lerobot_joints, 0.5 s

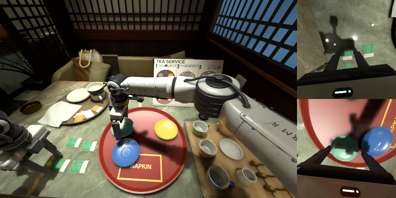R joints 89 -11 -102 57 -83 74 -17, 487 128 43, 1 10 -100, -99 11 0, 128. L joints 99 89 -113 124 -98 77 -58, 324 392 33, 1 0 -100, 100 -7 1, 55. Torso joints 288. Base. Camera 154 -1 515, 75 -1 -66, -2 -100 0
{"right_j1.pos": 88.9, "right_j2.pos": -11.0, "right_j3.pos": -102.0, "right_j4.pos": 56.8, "right_j5.pos": -82.9, "right_j6.pos": 74.0, "right_j7.pos": -16.9, "right_grip.pos": 100, "left_j1.pos": 98.6, "left_j2.pos": 88.8, "left_j3.pos": -113.3, "left_j4.pos": 124.5, "left_j5.pos": -98.4, "left_j6.pos": 77.5, "left_j7.pos": -57.5, "left_grip.pos": 43, "t1.pos": 288.3, "forward.pos": 0.0, "left.pos": 0.0, "turn_left.pos": 0.0}

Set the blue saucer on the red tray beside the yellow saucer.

{"right_j1.pos": 94.9, "right_j2.pos": -5.1, "right_j3.pos": -104.4, "right_j4.pos": 84.6, "right_j5.pos": -84.2, "right_j6.pos": 74.8, "right_j7.pos": 32.3, "right_grip.pos": 100, "left_j1.pos": 98.6, "left_j2.pos": 88.8, "left_j3.pos": -113.3, "left_j4.pos": 124.5, "left_j5.pos": -98.4, "left_j6.pos": 77.5, "left_j7.pos": -57.5, "left_grip.pos": 43, "t1.pos": 288.2, "forward.pos": 0.0, "left.pos": -0.1, "turn_left.pos": 0.0}
